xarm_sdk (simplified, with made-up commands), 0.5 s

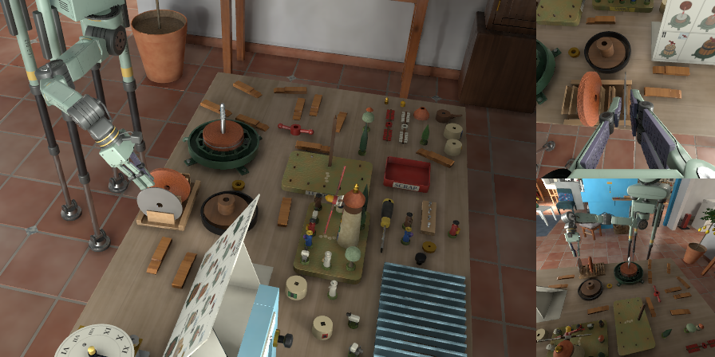R 856 -326 167, 44 31 -84, 56 -83 -1, 14. Base. Camera 1916 -996 1251, -50 55 -66, 73 69 2
arm.set_servo_cartesian([856.4, -326.5, 167.1, -179.6, -32.5, 34.1])
arm.set_gripper_position(97)
base.move(0.0, 0.0, 0.0)

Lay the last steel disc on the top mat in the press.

arm.set_servo_cartesian([856.3, -326.7, 147.8, -179.6, -32.4, 33.9])
